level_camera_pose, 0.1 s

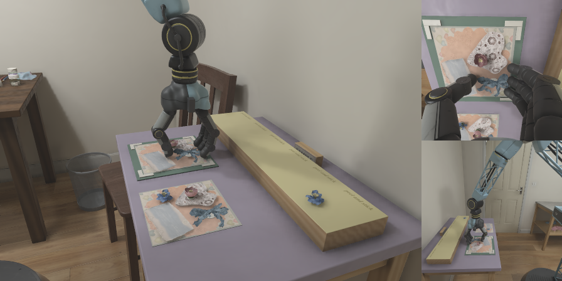R -62 342 706, -2 100 5, 95 1 31, 65, tips 0 -44 176, 30 40 178, 0 44 178, -30 41 178. Base. Camera 373, 0 42 91, 100 -1 0
R485586427498600505595501531065t500500500i500500500m500500500r500500500 B500500500

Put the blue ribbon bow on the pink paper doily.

R485586427498600505595501531067t500499500i500502500m500501500r500502500
